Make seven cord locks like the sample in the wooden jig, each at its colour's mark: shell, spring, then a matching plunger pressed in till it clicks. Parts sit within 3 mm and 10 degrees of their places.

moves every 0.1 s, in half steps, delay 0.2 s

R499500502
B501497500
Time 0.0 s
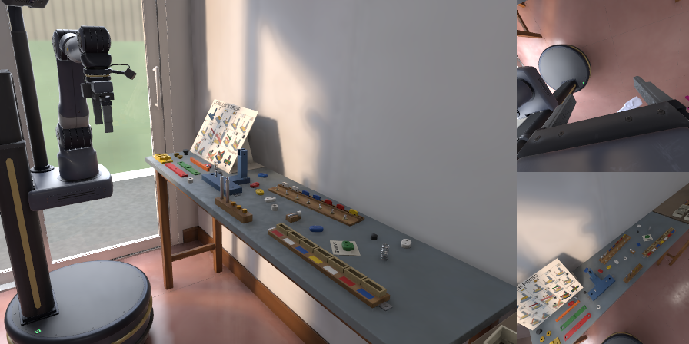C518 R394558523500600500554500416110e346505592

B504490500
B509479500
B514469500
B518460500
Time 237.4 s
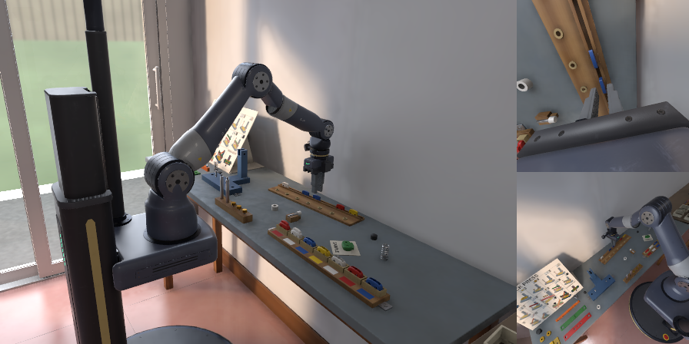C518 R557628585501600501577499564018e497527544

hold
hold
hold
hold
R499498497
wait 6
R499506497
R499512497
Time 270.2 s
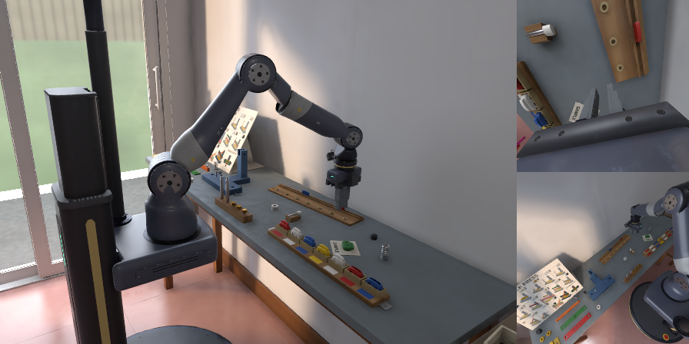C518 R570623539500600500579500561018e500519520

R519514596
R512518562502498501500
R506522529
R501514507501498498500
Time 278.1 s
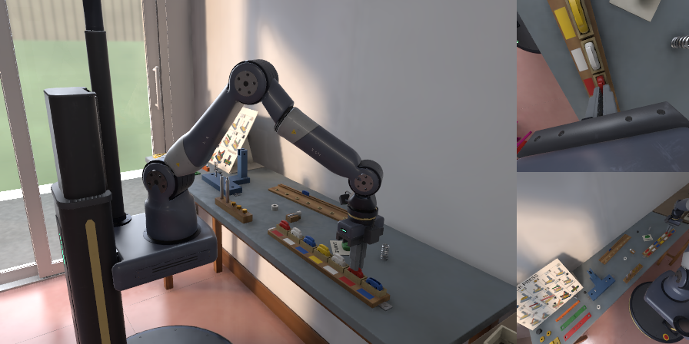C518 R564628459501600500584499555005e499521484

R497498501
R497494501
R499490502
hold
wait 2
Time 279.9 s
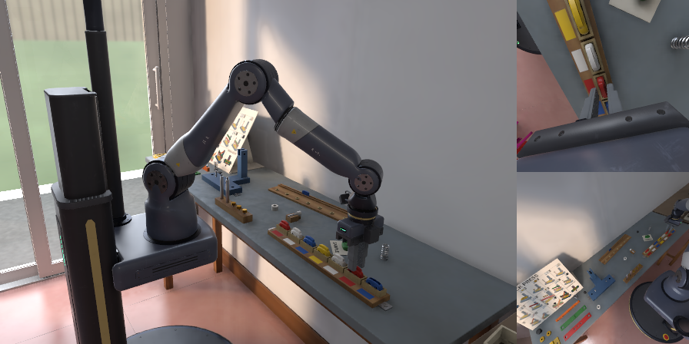C518 R563628459501600500584499554018e499521484

R487484603500496500500
R486490624
R486494623500498500500
R484496624500498500500
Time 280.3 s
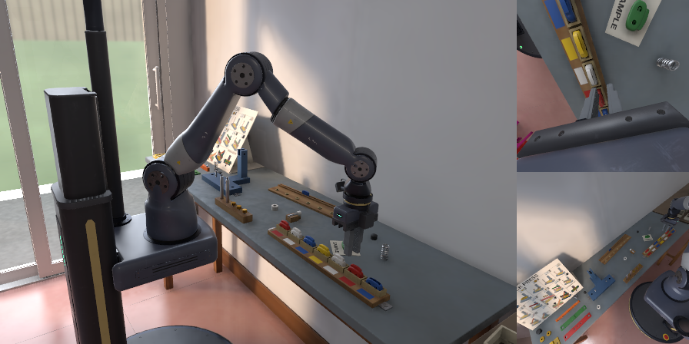C518 R562623472501600500583499556018e496517491

R484496624500496500500
R485498622
R486498623
R486498623503498499500
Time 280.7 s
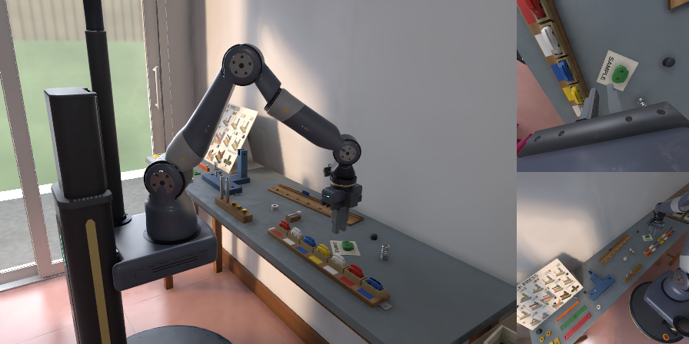C518 R559622499501600499582500558018e492513503

R486498620503496499500
R486500620
R486500624500498500500
R486502623500498500500
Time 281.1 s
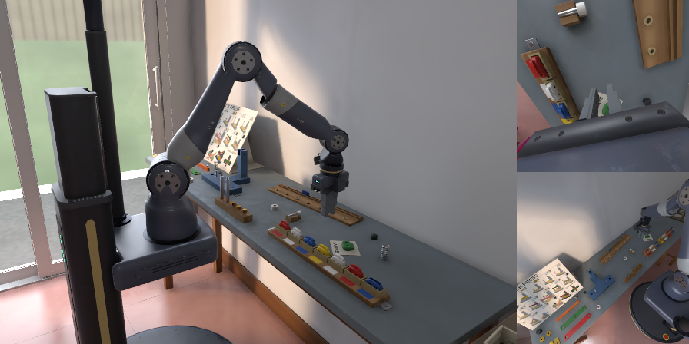C518 R556622526501600500581499559018e491512515

R485502622502496501500
R486502620
R486502620
R486504623500498500500
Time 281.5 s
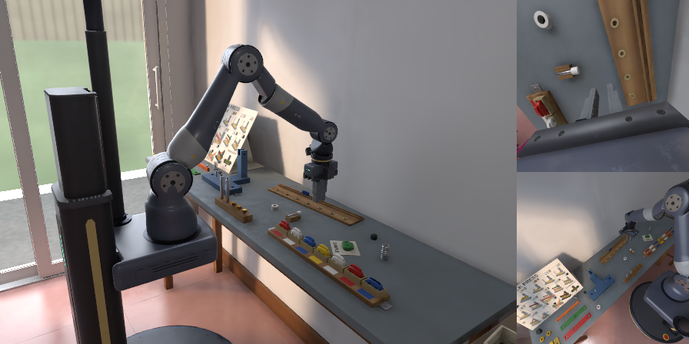C518 R553623553501600500579500561018e491514527

R486506620500496500500
R486510614
R489512599503496499500
R492518565
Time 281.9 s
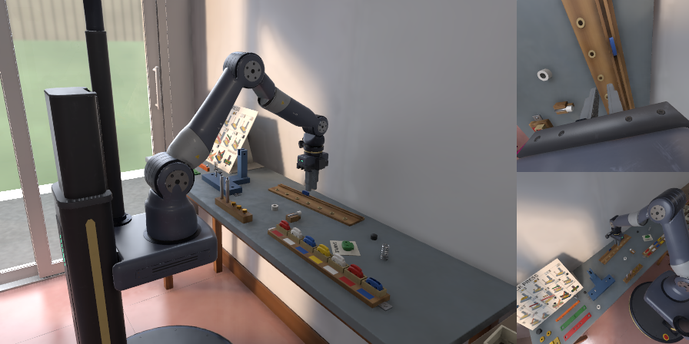C518 R550624580500600499578500562018e492520541

R497520530
R498512508
hold
hold
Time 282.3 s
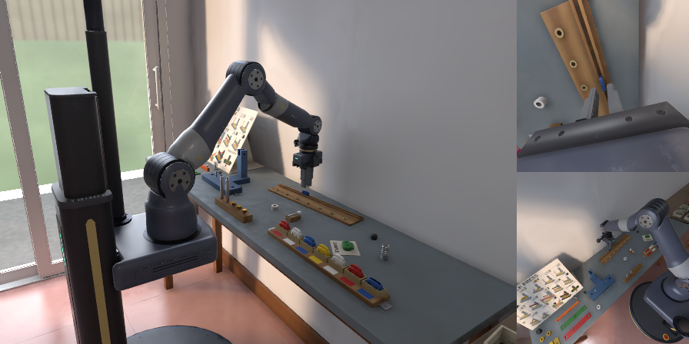C518 R549628595501600500577500564018e493526549

hold
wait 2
R500498496
hold
R500498496
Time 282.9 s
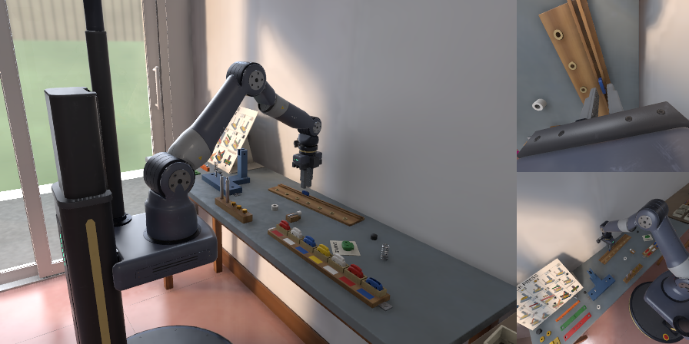C518 R549628596501600500577499564018e493526549

hold
hold
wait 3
R499506497
R497512496
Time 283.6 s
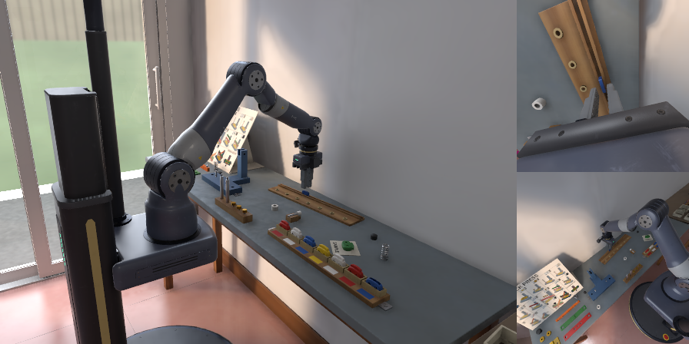C518 R549628595501600500577499564018e493526549

R497516496
R499516497
R501512498
R501508498
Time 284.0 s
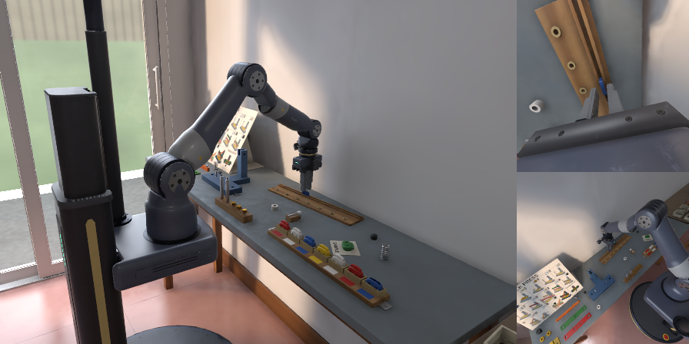C518 R549631595501600500577499564018e494527550

hold
R498500499
R498498499500500500482
hold
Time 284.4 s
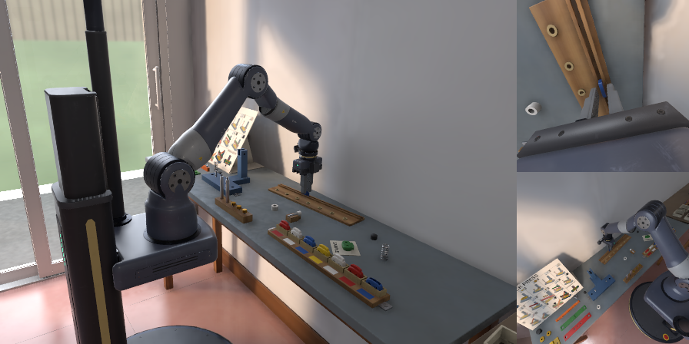C518 R549633595501600500577499564018e494528550

hold
hold
hold
hold
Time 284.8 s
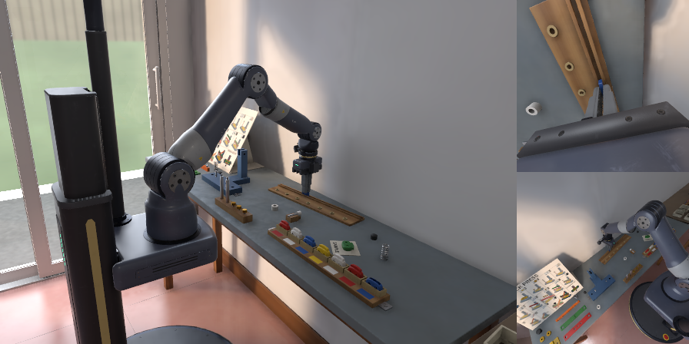C518 R549633595501600500577499564005e494528550

R499482497
R501464489
R507460450
R513470406500502500500
R517480384500504500500
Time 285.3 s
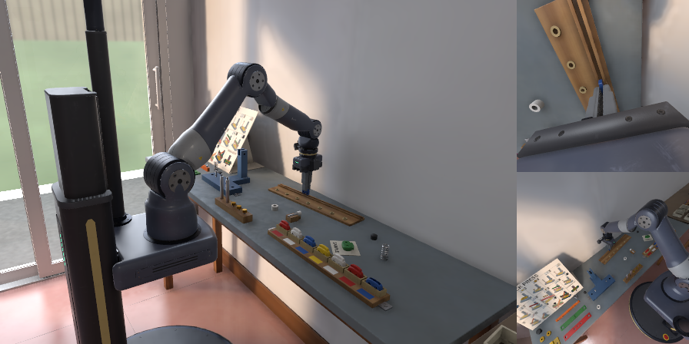C518 R549629594501600500577499564005e493526549

R518484377500504500500
R517488375
R518490373500502500500
R520492374
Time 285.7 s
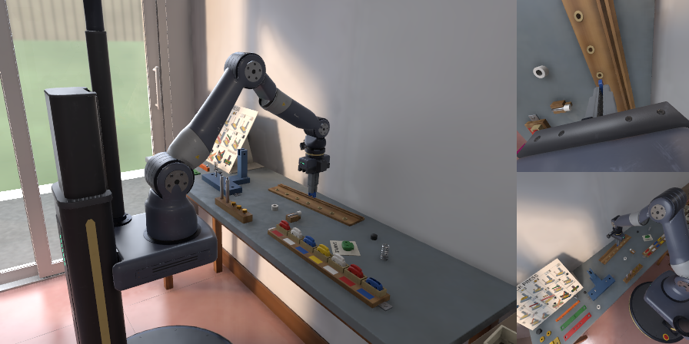C518 R552625572501600501579499562005e492518536

R520492374497502501500
R519494376497504501500
R517494375
R520494374500502500500
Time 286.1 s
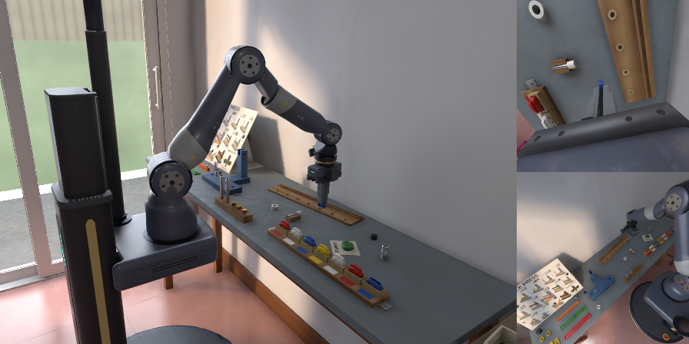C518 R557623544500600501579499561005e492514523

R519494376
R519494376498502499500
R518494377498504499500
R519494376
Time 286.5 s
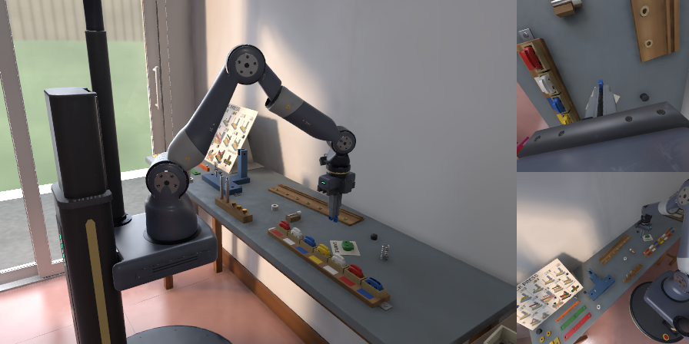C518 R561622516500600501580500559005e494513511

R519496376498502499500
R520496374498502499500
R519494376500502500500
R517496375500504500500
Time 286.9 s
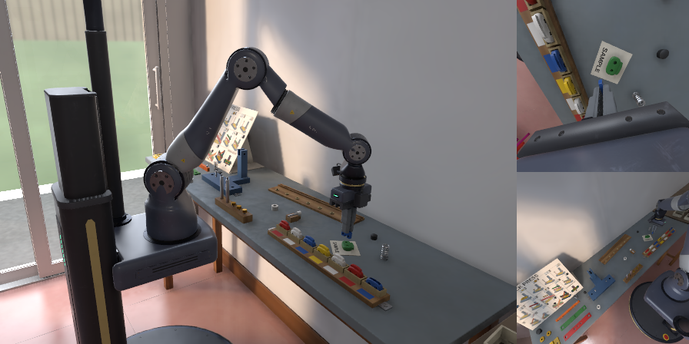C518 R565621489500600500582499558005e496515499

R518496377
R517496384498502499500
R515498398498502499500
R509510437498502499500
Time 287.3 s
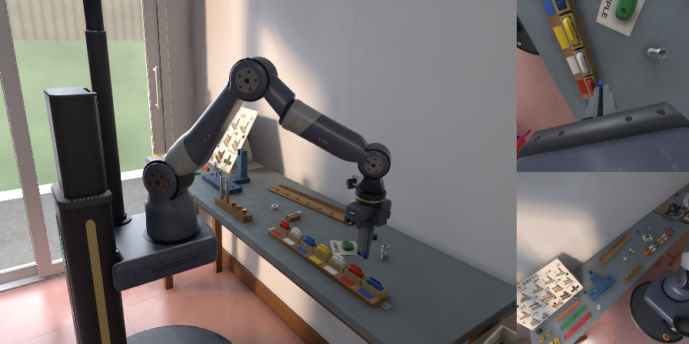C518 R569620462500600501583499556005e500521486

R503518477
R499514497
hold
hold
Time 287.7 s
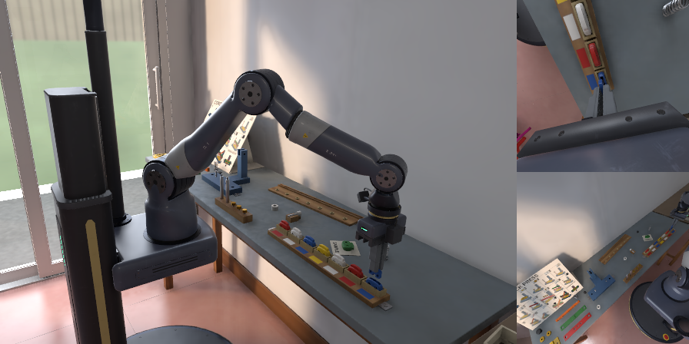C518 R571622447500600500583500555005e503527478

R499498502
hold
hold
R498498504
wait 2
